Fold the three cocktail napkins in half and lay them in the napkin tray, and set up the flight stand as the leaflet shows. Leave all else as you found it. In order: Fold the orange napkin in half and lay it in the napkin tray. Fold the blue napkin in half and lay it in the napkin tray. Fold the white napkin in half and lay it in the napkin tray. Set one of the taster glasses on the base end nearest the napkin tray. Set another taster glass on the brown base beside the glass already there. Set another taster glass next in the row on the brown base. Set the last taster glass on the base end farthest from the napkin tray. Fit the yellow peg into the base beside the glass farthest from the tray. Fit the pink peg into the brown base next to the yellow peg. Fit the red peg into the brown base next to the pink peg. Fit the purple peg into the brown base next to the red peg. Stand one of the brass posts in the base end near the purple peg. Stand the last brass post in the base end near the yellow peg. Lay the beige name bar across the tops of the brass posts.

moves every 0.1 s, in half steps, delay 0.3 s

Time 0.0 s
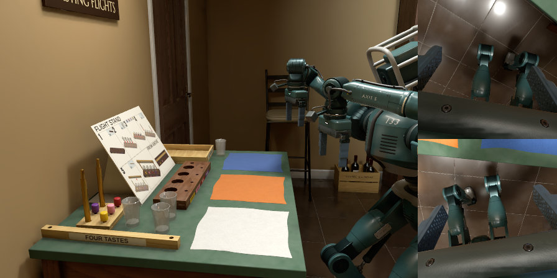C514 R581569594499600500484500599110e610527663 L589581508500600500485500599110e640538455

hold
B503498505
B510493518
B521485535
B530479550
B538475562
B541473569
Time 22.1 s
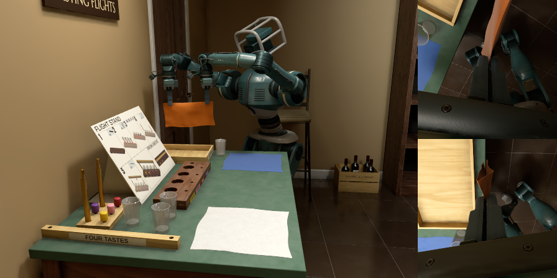C514 R446562690500600500492500600002e457511765 L492562692500600500491500600002e555511653

hold
hold
hold
hold
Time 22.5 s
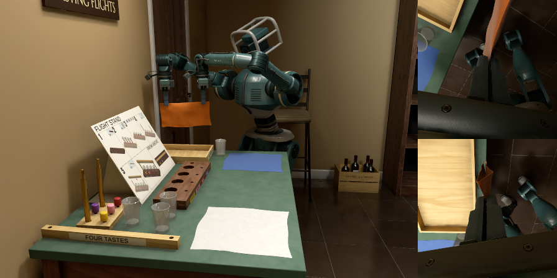C514 R444562690500600500492500600002e455511765 L490562693500600500491500600002e553511654

hold
hold
hold
hold
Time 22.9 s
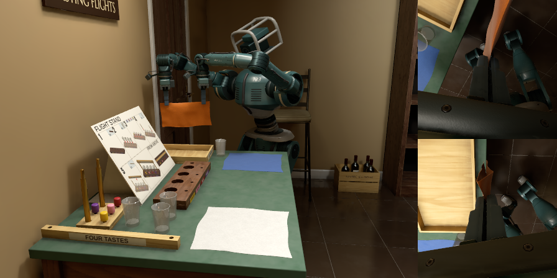C514 R444562690500600500492500600002e455511765 L490562693500600500491500600002e553511654

hold
R496506481494504501500 L495506478494504501500
R490510463490506501500 L489510453490506501500
R488514452486508500500 L486514439487508499500
R488514452486508500500 L486514439486508500500
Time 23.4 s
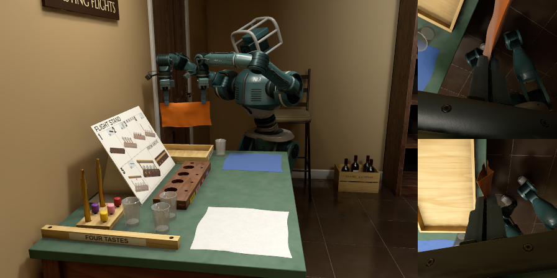C514 R444562690500600500492500600002e455511765 L490562693500600500491500600002e553511654

R486512454486508500500 L486512444485508502500
R486512454486508500500 L487512442486508500500
R488514452486508500500 L487514442486508500500e505500496
R488514455487508501500 L487512442487508501500
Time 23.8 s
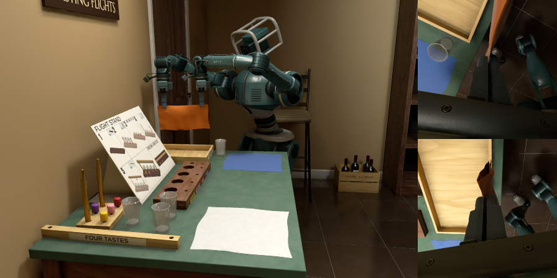C514 R442565681499600492497508600002e455513761 L488565682500600492496508600002e554513652

R488512455487508501500 L487510442487508501500
R486512454486508500500 L487512442486508500500
R486512454486508500500 L485514441486508500500
R486512454485508502500 L486512444486508500500
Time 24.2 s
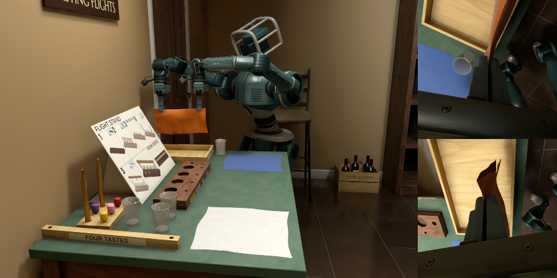C514 R439567672498598482502518598002e455516756 L485567670498598482502518598002e554513651

R488512452485508502500 L487512442486508503500
R486514454486508500500 L486512444486508503500
R486512454487508501500 L487512442486508500500e501502498
R486512454487508501500 L486512444486508500500
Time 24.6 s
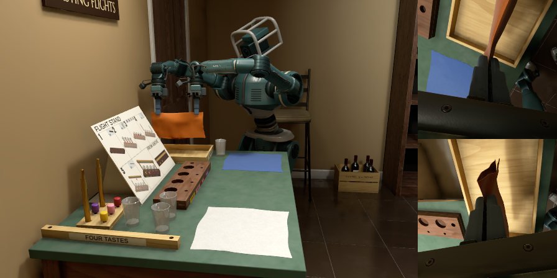C514 R437570662496596473508527596002e456519751 L482570658497596473508527596002e554515650

R488510455486508500500 L486510444486508500500
R489512458486508500500 L487512445487508501500
R490516468 L491516459
R495522478497502501500 L494520475
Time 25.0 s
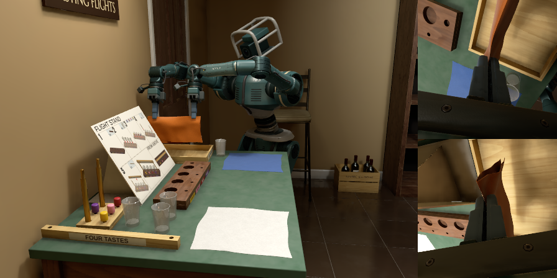C514 R434572652494593464513536592002e457523745 L479572646494593464513537592002e555517649

R496524483 L496524483497500501500
R497526486 L497524486
R498524492 L498524492
R499522497 L499524497
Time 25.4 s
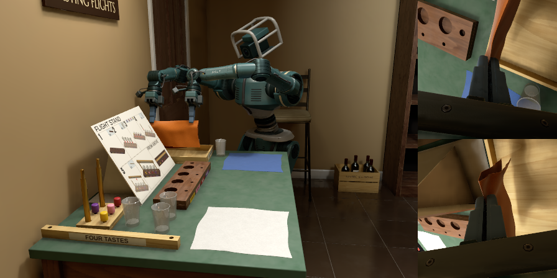C514 R432576645493591458516542589002e459528739 L477576637493591459516542589002e554520647

R500524500 L500524500
R500524500 L500524500
R500524500 L500524500e497504501
R499522502 L502522501
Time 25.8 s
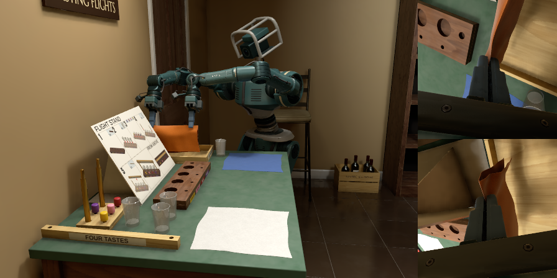C514 R432581643493591458516542589002e460530738 L477581635492590458516543589002e554522646

R500514500 L501512503
R500506500 L500504500
hold
hold
